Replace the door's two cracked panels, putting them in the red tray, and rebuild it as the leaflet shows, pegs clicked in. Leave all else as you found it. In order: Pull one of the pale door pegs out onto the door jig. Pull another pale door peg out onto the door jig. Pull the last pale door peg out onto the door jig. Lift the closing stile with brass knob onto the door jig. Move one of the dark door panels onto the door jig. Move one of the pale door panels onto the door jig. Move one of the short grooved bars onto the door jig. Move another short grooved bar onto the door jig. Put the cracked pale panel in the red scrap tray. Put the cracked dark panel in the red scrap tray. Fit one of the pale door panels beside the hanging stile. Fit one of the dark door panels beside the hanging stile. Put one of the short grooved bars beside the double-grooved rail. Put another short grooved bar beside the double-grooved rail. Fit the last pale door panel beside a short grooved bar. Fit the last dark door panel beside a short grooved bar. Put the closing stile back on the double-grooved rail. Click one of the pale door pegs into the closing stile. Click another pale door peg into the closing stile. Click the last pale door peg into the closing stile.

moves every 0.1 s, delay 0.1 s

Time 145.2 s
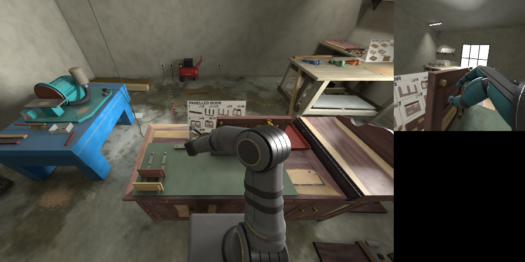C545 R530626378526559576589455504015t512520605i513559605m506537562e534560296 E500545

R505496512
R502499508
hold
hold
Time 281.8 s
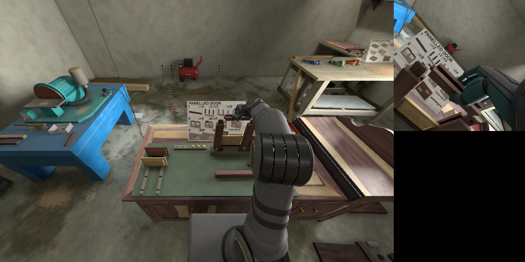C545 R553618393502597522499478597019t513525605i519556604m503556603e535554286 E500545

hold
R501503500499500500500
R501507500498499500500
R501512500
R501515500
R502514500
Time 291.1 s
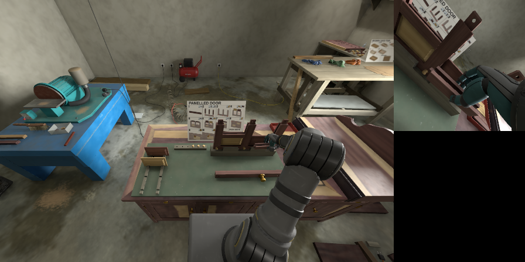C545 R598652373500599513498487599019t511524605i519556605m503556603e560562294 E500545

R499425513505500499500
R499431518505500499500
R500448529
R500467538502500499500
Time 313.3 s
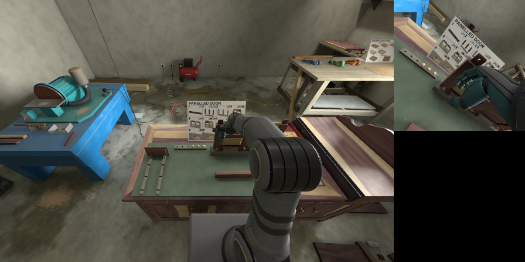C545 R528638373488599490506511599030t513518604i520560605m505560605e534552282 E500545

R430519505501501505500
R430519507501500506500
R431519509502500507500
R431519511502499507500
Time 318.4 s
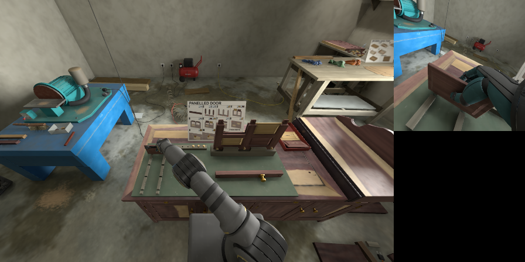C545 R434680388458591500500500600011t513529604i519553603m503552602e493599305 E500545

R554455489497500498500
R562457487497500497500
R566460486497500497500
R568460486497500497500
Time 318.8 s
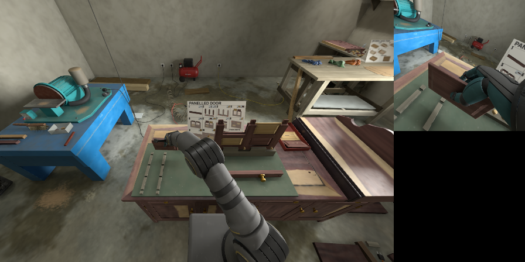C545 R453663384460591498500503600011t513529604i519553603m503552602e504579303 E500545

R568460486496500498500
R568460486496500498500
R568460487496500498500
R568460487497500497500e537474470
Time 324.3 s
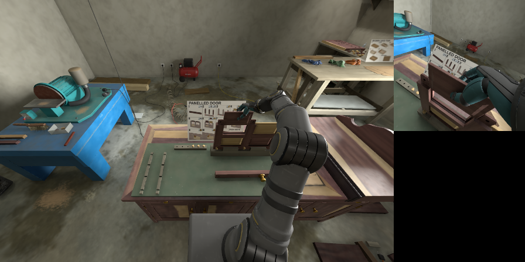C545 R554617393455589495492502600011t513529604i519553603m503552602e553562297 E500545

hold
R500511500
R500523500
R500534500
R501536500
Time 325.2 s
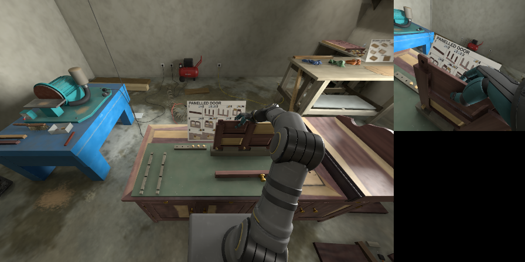C545 R554633393454589495492502600011t513529604i519553603m503552602e556565300 E500545

hold
R500503499
hold
hold
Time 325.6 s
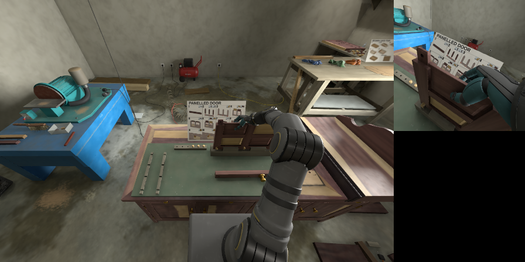C545 R554636393455589495493502600011t513529604i519553603m503552602e556566301 E500545

hold
Rt501511496i500495498m500495498
Rt500504499i500498499m500498499
Rt500499500i500501500m500501500
Rt500499500i500501500
Rt500498500i500502500m500502500
Rt500498500i500502500m500502500
Rt500493500i500507501m500507501
Rt500488500i500511502m501511502
Ri501509501m502509502
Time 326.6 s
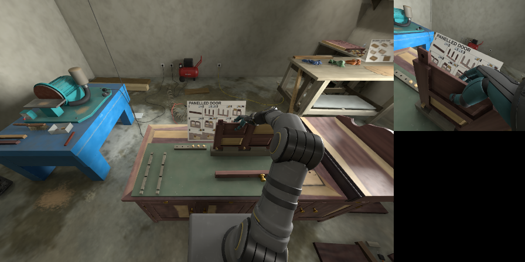C545 R554636393455589495492502600019t513524604i519557603m503556602e556566300 E500545

Rt500493500i501505501m502505502
Ri501501500
Rm501501501
hold
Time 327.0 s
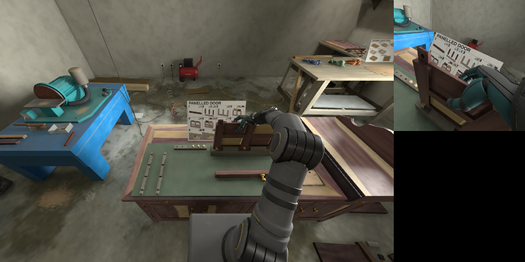C545 R554636393455589495493502600039t513514604i520565605m505565605e556566300 E500545

hold
R500498500
R500484500
R501469499
R501457491
R501457479
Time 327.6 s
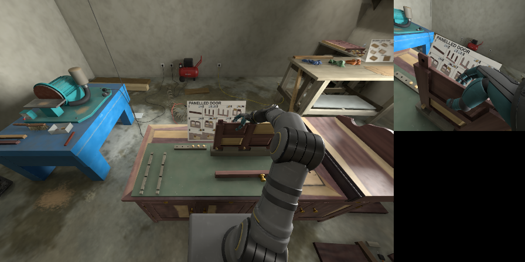C545 R554632392455589495492502600039t513514604i520565605m505565605e556564299 E500545

R502473459500500497500
R504494443501500492500
R507518444502500483500
R510535454503500475500
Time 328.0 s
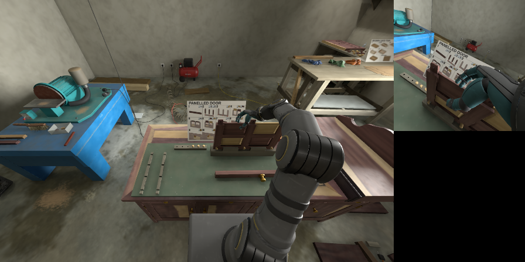C545 R554621383456590496493501600039t513514604i520565605m505565605e551556287 E500545

R512545468504500470500
R513548476504500468500
R513547479504501467500
R512547481503501467500
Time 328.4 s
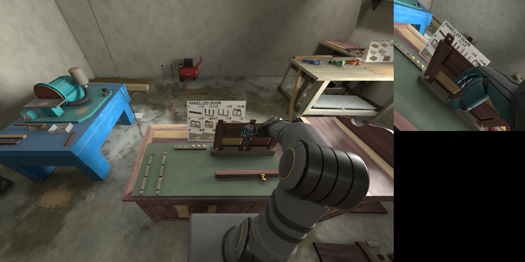C545 R560635367490599501494498600039t513514604i520565605m505565605e546551277 E500545

R512547481502501467500
R511547482501501467500
R512546483501502467500
R512545483500503466500
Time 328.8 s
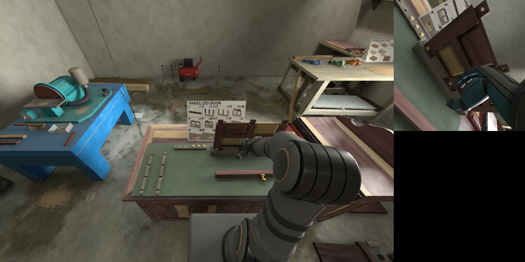C545 R565652360530595504494497600039t513514604i520565605m505565605e543551279 E500545

R512544483500503467500
R511543484500503467500e484532557
R510543485500502470500
R508541488500502475500
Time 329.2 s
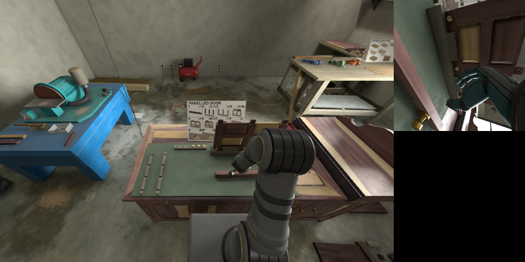C545 R570667354565576503497499600039t513514604i520565605m505565605e540558295 E500545

R505537492500501483500
R503531496500501491500
R501519498
R501509499
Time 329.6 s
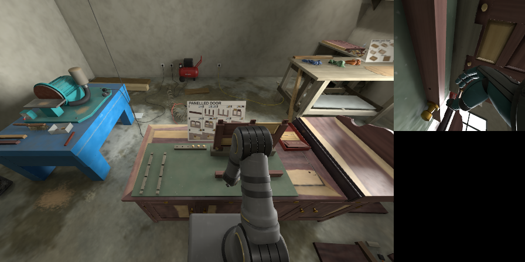C545 R573680351582558502498500600039t513514604i520565605m505565605e535573311 E500545

hold
hold
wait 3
R500510500
R500520500
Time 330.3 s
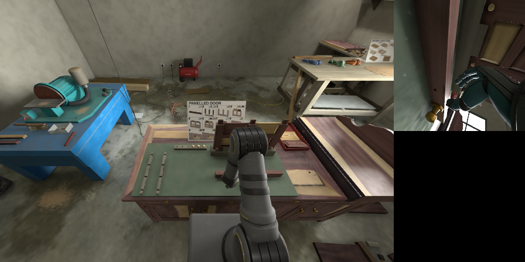C545 R573682350582557501498500600039t513514604i520565605m505565605e535575313 E500545

R500528500
R500528501
R500522500
R500514500
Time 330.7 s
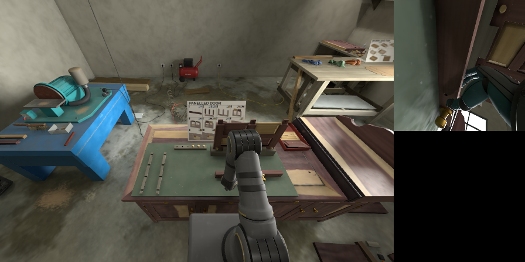C545 R573690350582557501499500600039t513514604i520565605m505565605e534583317 E500545

R500506500
hold
hold
Rt500505500i498494500m498493500
Rt500510501i499495501m497494502
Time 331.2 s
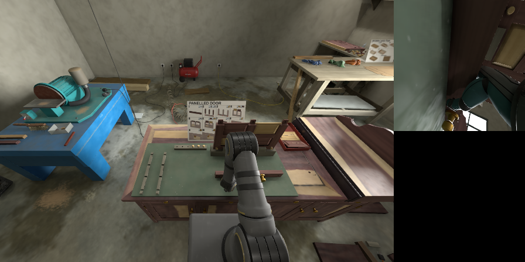C545 R573694350582558501498500600039t513514604i520565605m505565605e534587319 E500545

Rt501517498i499488497m499488496
Rt502518497i500488497m500488496
Rt503519495i499488496m501489495
Rt502520494i499489496m500489495
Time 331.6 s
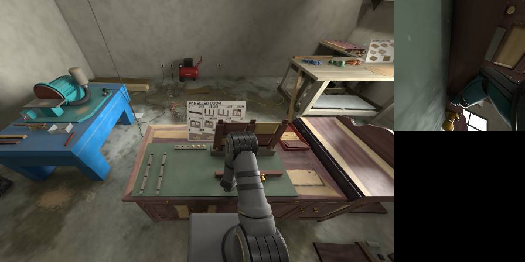C545 R573694350582558501499500600020t514524604i519556604m503556604e534586319 E500545

Rt501520494i499489496m500489495
Rt500521494
hold
hold
Rt501521493i499489496
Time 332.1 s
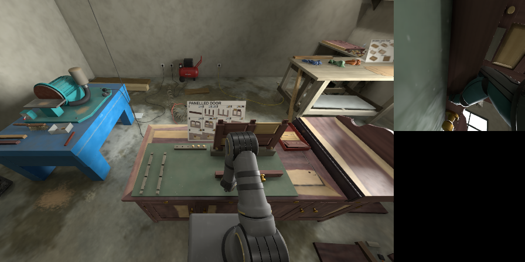C545 R573694350582558501499500600018t513524605i519555603m503555604e534586319 E500545

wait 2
R500498501495499499500
R501495501491498498500
R501489501490498498500
R501483501492498498500
R500475502
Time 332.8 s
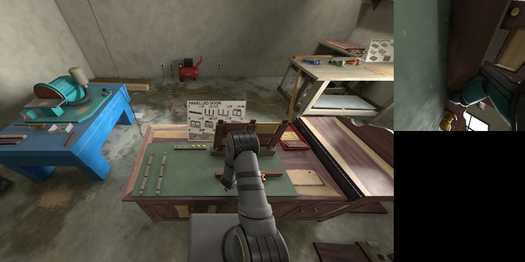C545 R573693350582557498497507600018t515524605i519555603m503554603e534584318 E500545

R500467503
R500453508e503462472
R500440513e504455462
R500430518500501499500e504454454
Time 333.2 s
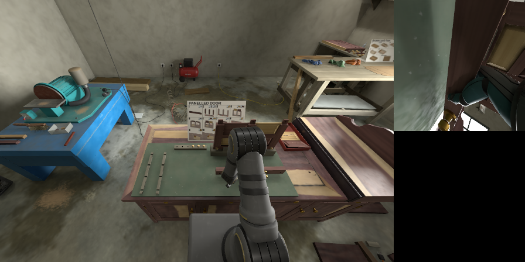C545 R573682352583556497496512599018t516524605i519555603m503554603e534573311 E500545

R500427519
R500426519
R500426519
R500425520
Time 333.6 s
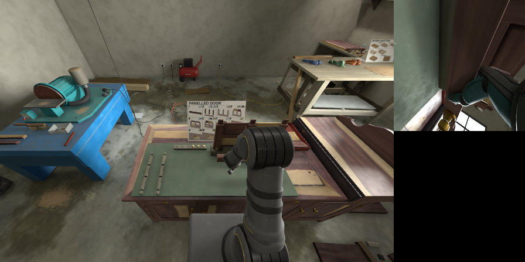C545 R573657358583556496497512599018t516524605i519555603m503554603e535558294 E500545

R500426520
R500427521500501499500
R500430522
R500439528
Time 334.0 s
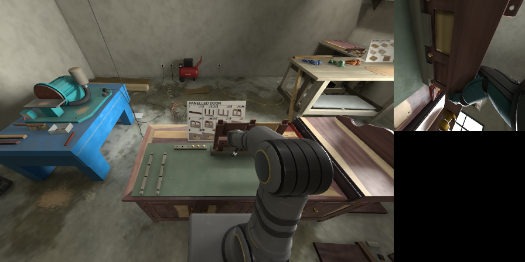C545 R573631365583556496497512599018t516524605i519555603m503554603e537551279 E500545

R500452534
R500470539
R500485541
R500496538
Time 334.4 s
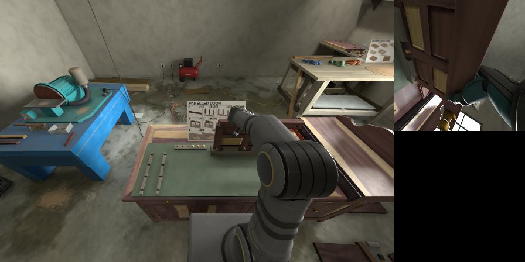C545 R573612376583556495498512599018t516524605i519555603m503554603e537551280 E500545

R500502534
R500504529
R501504525
R501502516
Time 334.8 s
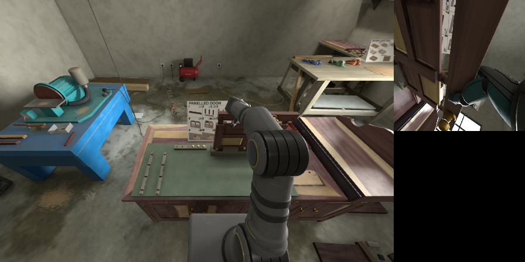C545 R573612389583556495498512599018t516524605i519555603m503554603e536556291 E500545

hold
hold
hold
hold
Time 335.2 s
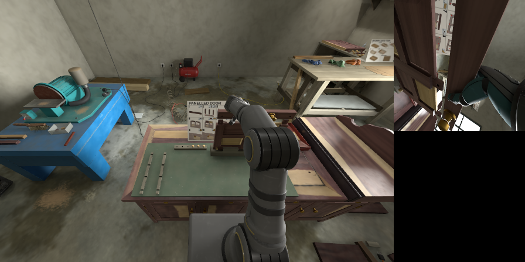C545 R573613393583556495498512599018t516524605i519555603m503554603e537558295 E500545

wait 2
R500499500499500499500
R499500500498500499500
R499504500
R500508500
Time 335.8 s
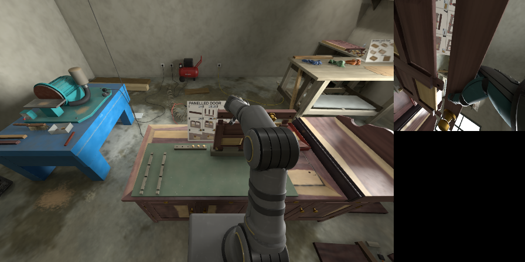C545 R573613393583555495498513599018t516524605i519555603m503554603e536559295 E500545

R500510500
R500511500
R500511500
R500510499
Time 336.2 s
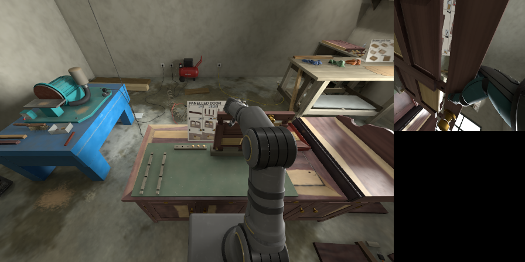C545 R573617393583555494498514599018t516524605i519555603m503554603e536559296 E500545

R500506499
R500502500
R500500500499500500500
hold
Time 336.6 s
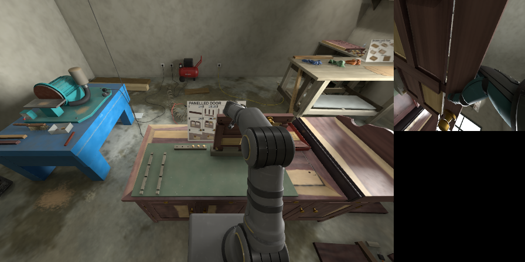C545 R573620393583555494498514599018t516524605i519555603m503554603e536560297 E500545

hold
hold
R500502500
R500506500
R500509500
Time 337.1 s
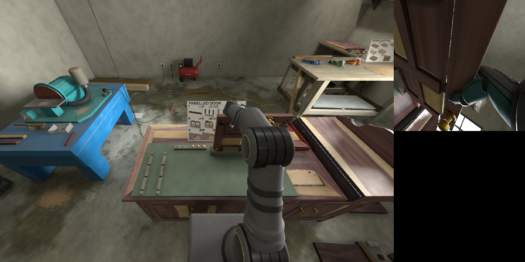C545 R573620393583555494498514599018t516524605i519555603m503554603e536560297 E500545

R500509499
R500508499
R500506499
hold
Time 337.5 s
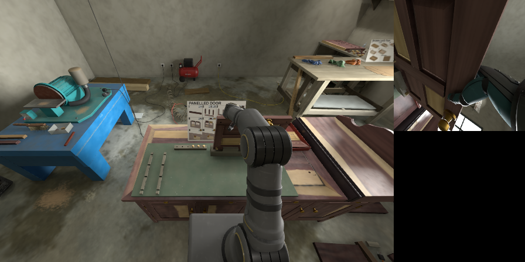C545 R573624393583555494498514599018t516524605i519555603m503554603e536561298 E500545

R500500500
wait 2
R500501500t499511497i500494498m500495498
Rt501500500i500500501m500499500
Rt500499500i500501500m500501500
R500498500t500499500i500502500m500502500
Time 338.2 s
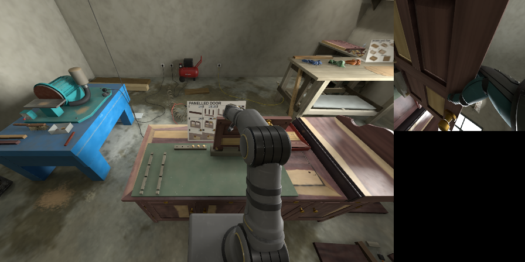C545 R573625393583555494498514599020t517522605i519556604m503554604e536561299 E500545

R500487500t499499500i500502500m500502500
R499473500t500498500i500502500m500503500
R494464499t498489499i500509501m501509501
R485464498t497491499m502508501
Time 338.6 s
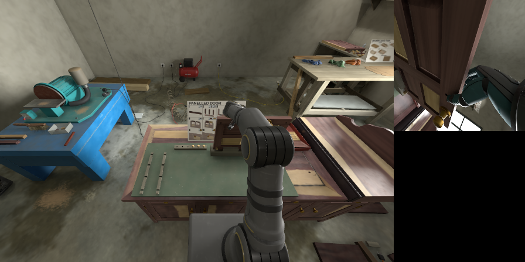C545 R572619393583555494498514599025t516520605i519559604m503557604e536560297 E500545

R471472498t497494499i501506501m502506501
R460481498
R460489498t499500500i501499501
R468493498i500499500
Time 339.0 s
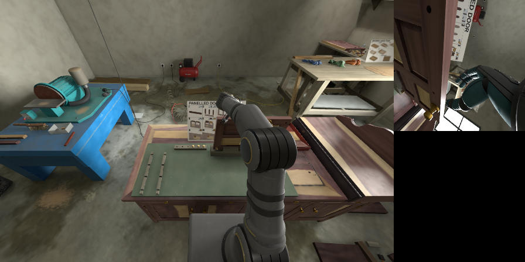C545 R562610392583555494497514599040t513513604i520567605m505565605e535558294 E500545

R482496498m501501500
hold
hold
hold
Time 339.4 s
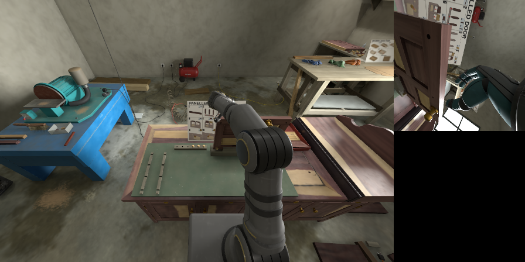C545 R555608392583555494498514599040t513513605i520565605m505565605e533558294 E500545

hold
hold
R501500501
hold
hold
R501500500
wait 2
Ri500501501m500499500
Rt500495501i499507502m499492497
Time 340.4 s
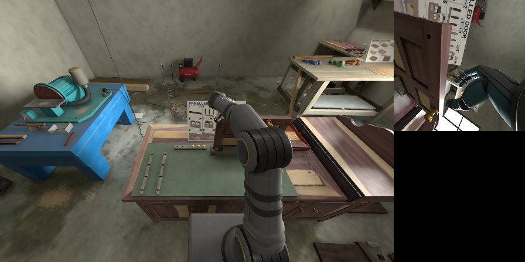C545 R555609392583555494498514599040t513513605i520566605m506566605e533558294 E500545

Rt499486501i496515501m499477482
Rt500480499i495519498m499473466
Rt500482498i495516497m500482467
Ri498509498m500493477
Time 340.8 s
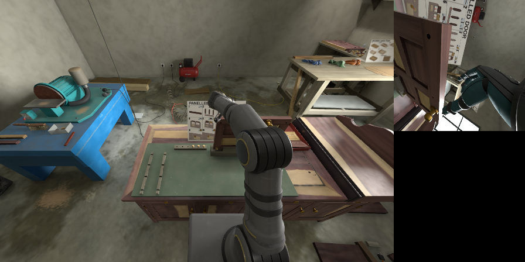C545 R555609392583555494498514599052t513497605i516583606m504539579e533558294 E500545

Ri498504499m501499490
Rm500499495
Rm500500498
R491500499502499501500t500511501i499495501
R474500496506497503500t500516501i499490501
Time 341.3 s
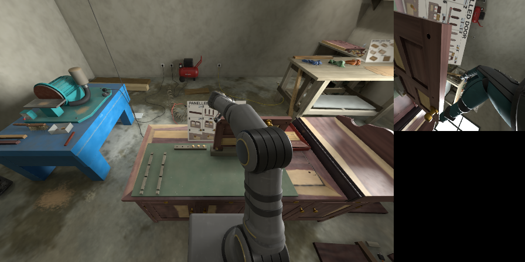C545 R555609392583555494498514599060t513489603i513589604m505536563e533558294 E500545

R453501493510494506500t500516501i500488501
R437501490513492508500t500514500i500490499
R428502489514492509500t500514500i500491499
R425502489514492510500t500513500i500489500
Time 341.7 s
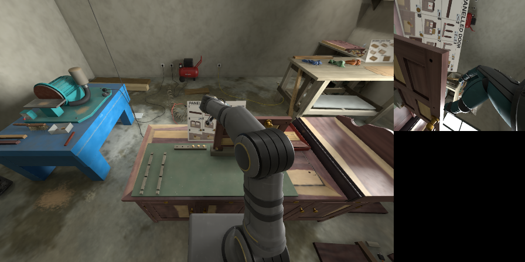C545 R541609390580560505491504600036t513507604i513575605m505537563e530556290 E500545

R426509491513490509500i500487500
R428518494512488509500t500501500i500489500
R436533499508485508500t500501500i500495500
R449548505503483506500e482511512
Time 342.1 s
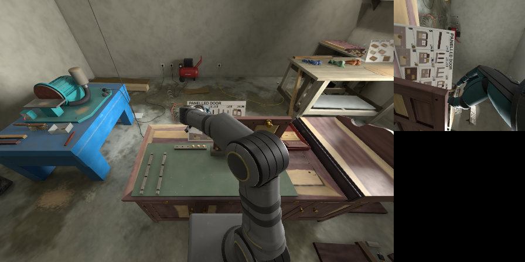C545 R517611388572565522482488598019t513519604i513563605m505537563e525556288 E500545

R464561511498481504500t501509498i501491498m500500498
R478570515494480501500t500499500i500499500m501500500
R487573518492479500500t500508498i500491498m500500499
R492575519491479499500t499498501i499503501m500500501
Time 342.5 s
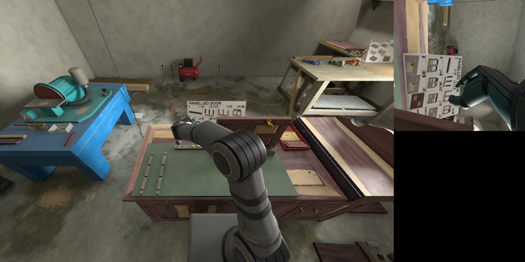C545 R498632391560570539460484590011t513522604i513556604m505536562e520561294 E500545

R493575519491480499500
R493575519491480499500
R494573518492481499500
R495570517492483499500t500499500
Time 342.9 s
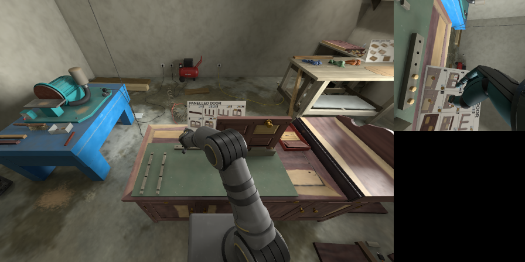C545 R494659398551573545439494579014t513521604i513558605m505536563e516572306 E500545

R497559513494487500500
R499545508497492500500
R502528504
hold
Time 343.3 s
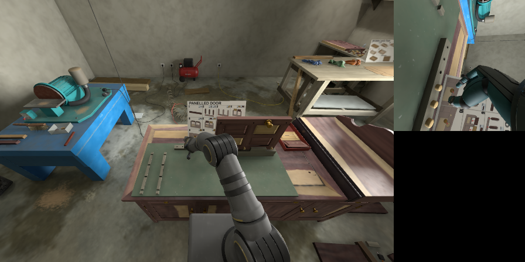C545 R491681402544576547427501568014t512520604i513558605m505537563e517587315 E500545

R502504501
hold
hold
hold
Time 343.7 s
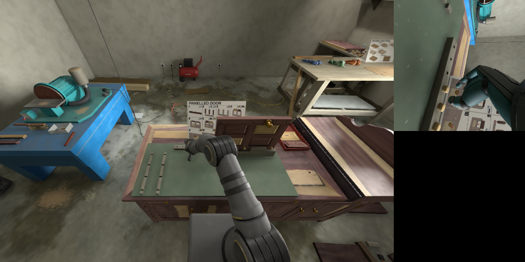C545 R492685403544576548426500567015t512520604i513558605m505537563e517590317 E500545

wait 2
R501504500
R501510500
R501514500
R500513500
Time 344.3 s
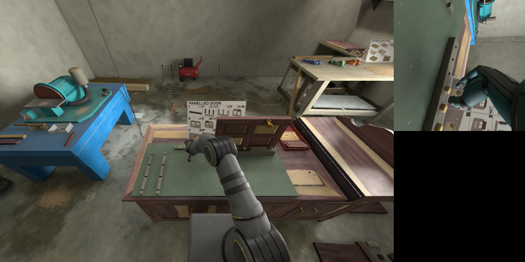C545 R492687403544576548426500567015t512520604i513558605m505537563e517591317 E500545

R501508500
R501504500
Re505501502
hold
